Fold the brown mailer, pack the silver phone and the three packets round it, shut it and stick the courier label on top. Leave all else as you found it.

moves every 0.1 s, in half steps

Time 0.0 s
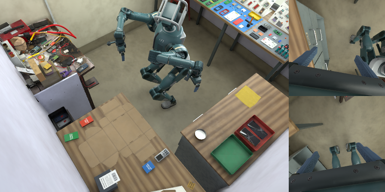C558 R458826552500600500466500594110e466780626 L595822476499600501465499594110e523768499

hold
R500498500 L500498500
R500490500e500490500 L500490500e500490500
R500478500e500478500 L500478500e500478500
R500468500e500468500 L500468500e500466500
R500460500e500460500 L500460500e500460500
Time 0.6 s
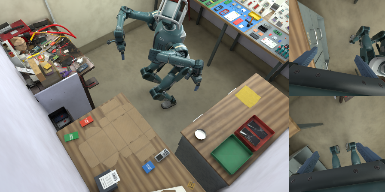C558 R458821552500600500466500594110e466776626 L595818476499600501465499594110e523764499

R500452500e502456500 L500452500e500456500
R500448500e502454500 L500448500e500456502
R502454500e502456500 L500454500e500458500
R500456500e500458500 L500456500e500458500
R500458500e500458500 L500458500e500458500
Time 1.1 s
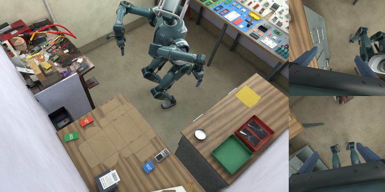C558 R458808552500600500466500594110e466764625 L595805476499600501465499594110e523752499

R500462500e500460500 L500460500e500458500
R500460500e500460500 L500462500e500460500
R500462500e500460500 L500462500e500460500
R500460500e500460500 L500460500e500460500
R500460500e500460500 L500460500e500460500
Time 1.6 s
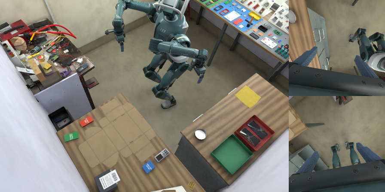C558 R458797552500600500466500594110e466753625 L595794476499600501465499594110e523741499

R500458500e500460500 L500460500e500460500
R500462500e500460500 L500462500e500460500
R500462500e500460500 L500462500e500460500
R500462500e500460500 L500460500e500460500
R500460500e500460500 L500460500e500460500
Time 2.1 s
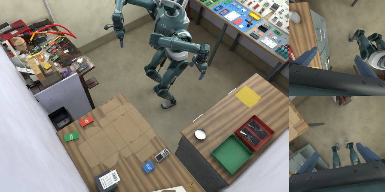C558 R458786552500600500466500594110e466742625 L595783476499600501465499594110e523730499

R500460500e500460500 L500460500e500460500
R500460500e500460500 L500462500e500460500
R500462500e500462500 L500462500e500460500
R500460500e500462500 L500460500e500460500
R500464500e498462500 L500464500e500462498
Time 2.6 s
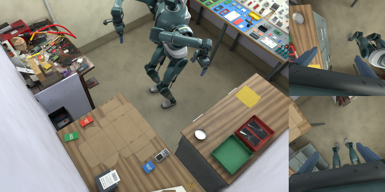C558 R458775552500600500466500594110e466731625 L595772476499600501465499594110e523719499

R500472500e496464501 L500472500e499462496
R498484500e498476500 L500482500e500474498
hold
R500498500
hold
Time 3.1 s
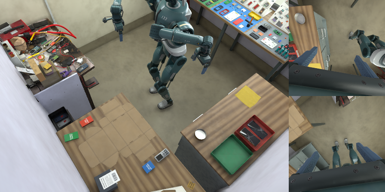C558 R458771552500600500466500594110e466726626 L595768476499600501465499594110e523714499

hold
hold
hold
B501502501
B504505503
B506510506
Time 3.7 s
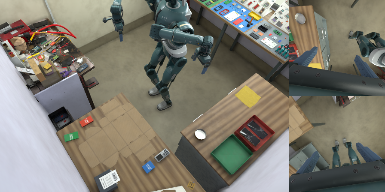C558 R458771551500600500466500594110e466726624 L595767476499600500465499594110e523714498

B509514508
B511517511
B513520513
B515524515
B517527516
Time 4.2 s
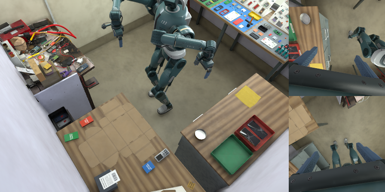C558 R458771535500600500462500592110e462726608 L598767465499600500461499592110e525714484

B519530518
B520532519
B521534521
B522535522
B523537523
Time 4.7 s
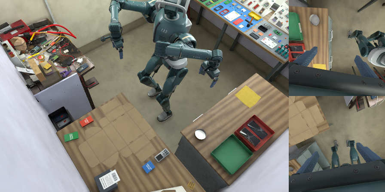C558 R459771506500600500455500589110e458726580 L604768447499600500454499589110e530714461

B524538523
B524539523
B524539523
B524539524
B524538523
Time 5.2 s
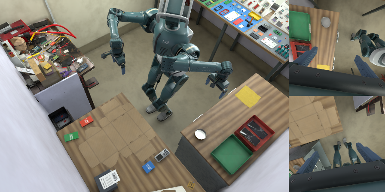C558 R463771472500600500447500585110e455726546 L612768427499600500446499584110e538714434

B523537523
B522535522
B521533520
B520531519
B518529517
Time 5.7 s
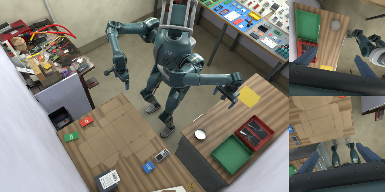C558 R469771442500600500440500580110e455726515 L622768409499600500440499580110e547714410

B516526516
B514522514
B512519512
B510516510
B508512507
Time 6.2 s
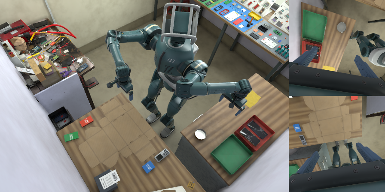C558 R474771425500600500437500577110e457726496 L628768399499600500436499577110e553714396

B506508505
B503504503
hold
hold
hold
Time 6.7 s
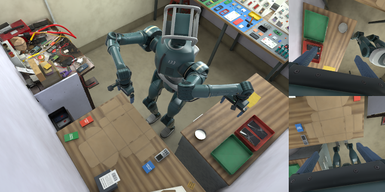C558 R475771421500600500436500577110e457726492 L630768397499600500435499576110e555714393

hold
hold
hold
R506502499499502496500
R513508495498508490500
R521514492497514484500
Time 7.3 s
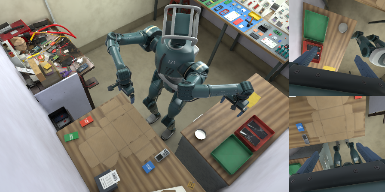C558 R477772420503600500438502578110e457727492 L630768397499600500435499576110e555714393

R530516487495518478500e494508501
R539518483494524473500e493510504
R547518482495530466500e489516504
R555516478497538458500e486524503
R560512475500544451500e485526505
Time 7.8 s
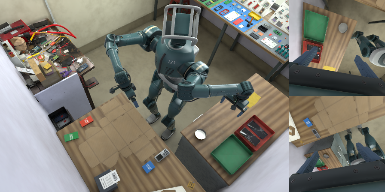C558 R488776416530595491463520591110e454731493 L630768397499600500435499576110e555714393

R564506472505550446500e485530505
R565498468511556438500e483534508
R562490462516562431500e481538508
R552482458525568425500e482538510
R541474454534572419500e482542510
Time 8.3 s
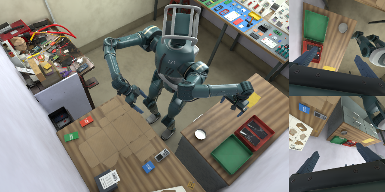C558 R505775407570566473528509596110e450740494 L629768397499600500435499576110e555714393

R524470448541574414500e482544512
R504472444550574408500e483550514
R481480441557574402500e483552516
R460490439564574396500e485552515
R440510441569574391500e487548517
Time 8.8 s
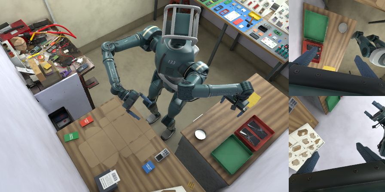C558 R506770393579524443557436552110e446752497 L629767397499600500435499576110e555713393

R423532447572572389500e486548521
R411558456574570388500e490554521
R404586469576570388500e492554520
R407610487574570386500
R413632506572570389500
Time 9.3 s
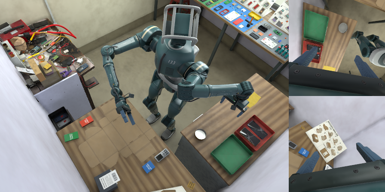C558 R481788381536514408457415470110e443766503 L629768397499600500435499576110e555714393

R425648524574570394500
R438652536572572405500
R453642539569572420500
R465624536564570437500e511502475
R471606539561566452500e514482460
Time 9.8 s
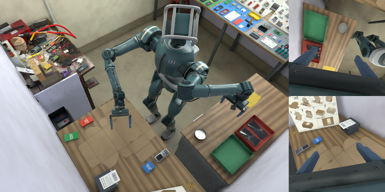C558 R466827390503559419400497494110e444773503 L629768397499600500435499576110e555714393

R475588544555564462500e514480462
R481572553551562471500e515480464
R486560558546558478500e514484470
R492546557541554483500e515488472
R495536554538548486500e513488477
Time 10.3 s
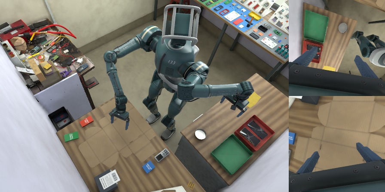C558 R461846404487590458416513552110e448769494 L629767397499600500435499576110e555714393

R498526549532540489500e512488479
R497518544527534494500e512490479
R499512535522528497500e509494486
R501508526516522499500e508496488
R502506518510514498500e505496493
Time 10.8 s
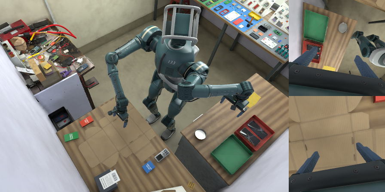C558 R460850414484597483435502576110e451767490 L630768397499600500435499576110e555714393

R500502510506508499500
hold
hold
hold
hold
L500500502502502500500
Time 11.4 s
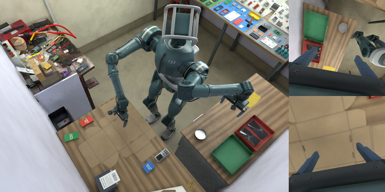C558 R461851416484598488439500580110e451766489 L629768397499600500435499576110e555713393

L503502503
L503502505503504497500
L506504507505506495500
L506504509509508494500
L507504513511510494500
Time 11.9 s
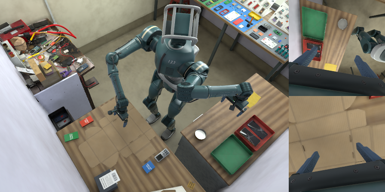C558 R461851416484598488439500580110e451766489 L631768399503600506439497580110e554715393

L509504514511512494500e496516493
L512504516513512493500e496518491
L512502520514514491500e494520491
L513502522516518490500e492520491
L515502523521518492500e494522489
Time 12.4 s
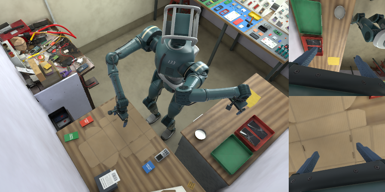C558 R461851416484598487439500580110e451767489 L634769404512598518451490587110e552719391

L518502525523520491500e494522489
L518500527525522491500e492526490
L518496529527524492500e491528488
L521492530529524492500e493530487
L521490532531526491500e491534488
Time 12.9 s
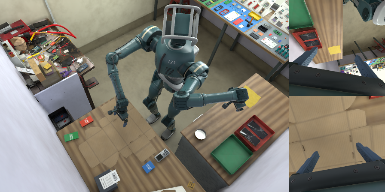C558 R461851416484598487439500580110e451766489 L639769411524590536467473590110e551726387

L521488532535528493500e491538488
L521484532540528496500e491538488
L523480532542528497500e494536489
L524474534544528497500e494540489
L523470532547528500500e493546487
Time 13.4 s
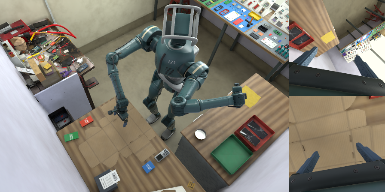C558 R461851416484598488439500580110e451766489 L645764420540571558489441580110e549736384

L523466530551528501500e496548489
L522462528554528505500e496552489
L520456524559526506500e496554491
L519452521561524509500e498550492
L518448517566522513500e503552493
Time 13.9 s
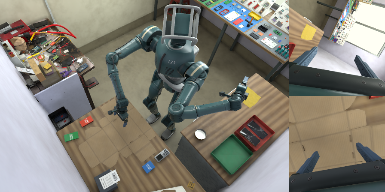C558 R461851416484598487439500580110e451766489 L650752427554539575510409539110e548750381

L517444511568520514500e501558494
L513442505571518516500e505558497
L512440499576512519500e507560496
L511440494578508520500e510564498
L507440486580504522500e515564501
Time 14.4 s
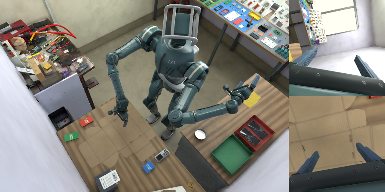C558 R461851416484598488439500579110e451767489 L654735428563490577531412464110e550766380

L506440480583498525500e513564501
L505444474585492527500e519566504
L504448469587488526500e522568508
L502452463589482526500e522566510
L501458459590474528500e525564511
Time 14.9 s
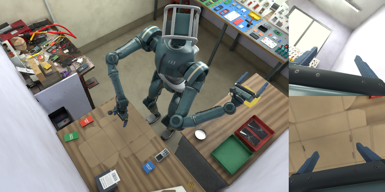C558 R461851416484598488439500579110e451767489 L656720419564450559555476420110e555783382

L503464454592468528500e530564514
L504472452591464526500e532564518
L504478452593458525500e535564519
L504484450595450523500e539564522
L502486444598446520500e543564528
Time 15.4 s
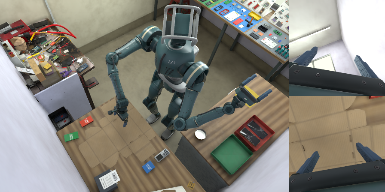C558 R461851416484598488439500580110e451767489 L657714406562427527577552463110e564800386

L498488433604442519500
L490494424601442515500
L482502426594448511500
L476510434584452509500
L473516449577450508500e525542540
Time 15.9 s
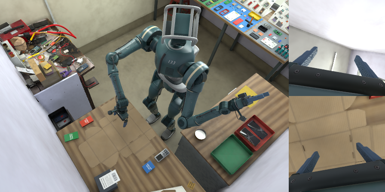C558 R461851416484598488439500580110e451766489 L653714387568427493564555554110e573815396

L472522463573448507500e530542543
L473528479568444504500e532540544
L474532495562440503500e532538544
L470532514558436502500e534534546
L466528532553434501500e535530548
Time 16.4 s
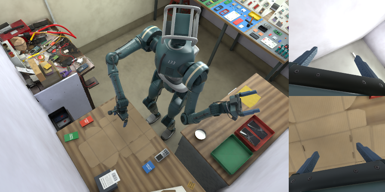C558 R461851416484598488439500579110e451767489 L645722386577436493515508598110e581825408

L461526547547432500500e535528550
L448528552541432500500e538528555
L427536534534452497500e542526565
L414544481522498497500e538522565
L411556419515548503500e528516553
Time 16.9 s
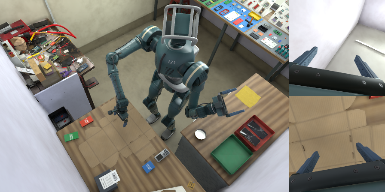C558 R461851416484598488439500580110e451767489 L627732390577436497484477596110e591833425

L400570378515580511500e520510547
L383586372518592519500e516508546
L363604384523592524500e516506548
L347624404530590526500e518506547
L334640431537588531500e519504549
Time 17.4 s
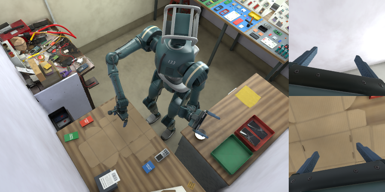C558 R461851416484598488439500580110e451766489 L592759360556458428562463569110e596835438

L322654462546584533500e519502551
L316666498552580534500e519500551
L314674538559576537500e521498551
L309676573565574545500e519496543
L309660592566570562500e516496517
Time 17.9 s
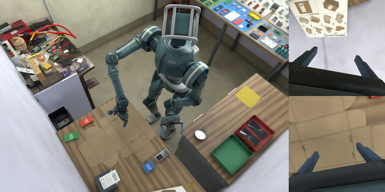C558 R461851416484598488439500580110e451766489 L543804368496516401598480493110e601835452

L332624583561554573500e511500485
L365586559553536577500e506500462
L390562540552522573500e504500450
L405552533555514568500e500498443
L417548532558508563500e500496443
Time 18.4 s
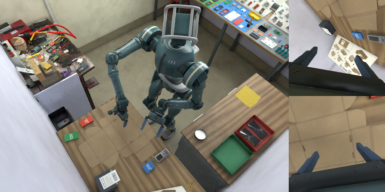C558 R461851416484598487439500580110e451766489 L511825381452541422583551477110e603835444

L427548532562502558500e502494442
L435546532565498554500e500492443
L444544532568494549500e500490443
L451544531573490544500e501488445
L461544529573486538500e501486445
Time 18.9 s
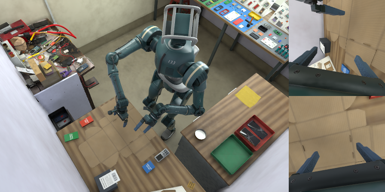C558 R461851416484598488439500580110e451766489 L497837389435553446553583518110e603833430

L469542527574482531500e501484447
L476540523575478527500e501482449
L482536520576476523500e502482451
L487534515577472516500e500480451
L492532512576468512500e500478453
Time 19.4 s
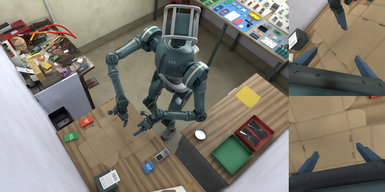C558 R461851416484598488439500580110e451767489 L490847395428565474523557579110e603828417

L498530509575464508500e503476454
L501526504575460507500e503476456
L504522499572458503500e503476458
L507520494572456501500e504474460
L509516492571454497500e504472462
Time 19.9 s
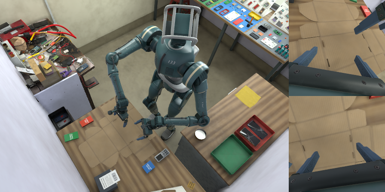C558 R461851416484598488439500580110e451767489 L491855395430571497481485597110e604822405

L510512488571450495500e503472465
L509508484570450493500e503472465
L509506484568450494500e503472467
L506502491565452490500e501470465
L500500518555464488500e493470465
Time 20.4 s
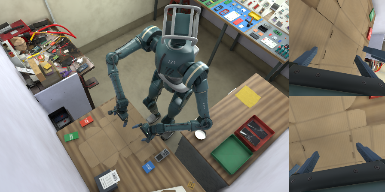C558 R461851416484598488439500580110e451767489 L493857392432573511444440557110e605814396

L491500561528496488500e479476470
L487502601496532493500e467486478
L490504617475554499500e460494486
L498504617466562503500e461496488
L505502611464562506500e459494488
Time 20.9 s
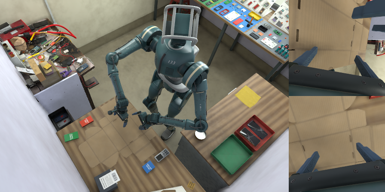C558 R461851416484598488439500580110e451767489 L491858417442578525459446573110e597810390

L511500602464562506500e461492490
L520502594467560507500e461490490
L525502587469558507500e463488489
L531502579469556509500e463488491
L534502573469556509500e465488491
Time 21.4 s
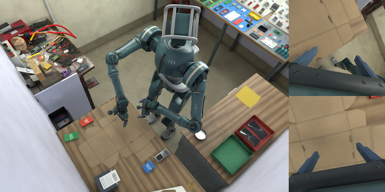C558 R461851416484598488439500580110e451766489 L497858444453583528515476596110e586808387

L538504563471554508500e467486491
L538502555473552510500e467484491
L543502548475550509500e470484492
L544502542475548507500e472484492
L545502538475546507500e470484494
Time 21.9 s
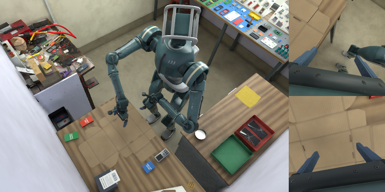C558 R461851416484598488439500580110e451767489 L508859458459587527560503580110e578804385

L543502530477544509500e472482494
L543502519479540508500e476478491
L542502507479536507500e479474488
L537502490480530504500e483468485
L527500472482520502500e490460480
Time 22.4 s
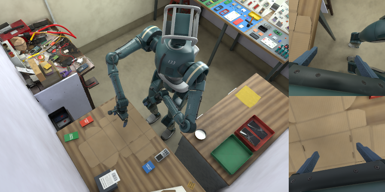C558 R461851416484598487439500580110e451767489 L518860461462589523581520556110e572797382

L519498457484510499500e495456478
L512496448487502497500e501456477
L505494446489496496500e505456476
L503492446491494498500e510458479
L501490447491492498500e513460483
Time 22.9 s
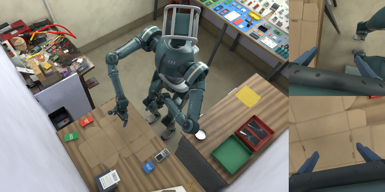C558 R461851416484598488439500580110e451767489 L522858446464592512582525552110e573786376

L500490451493490497500e513464485
L501490455494490499500e512466487
L501490457494490499500e512470489
L502488461494492499500e512470489
L501488465496492499500e510472492
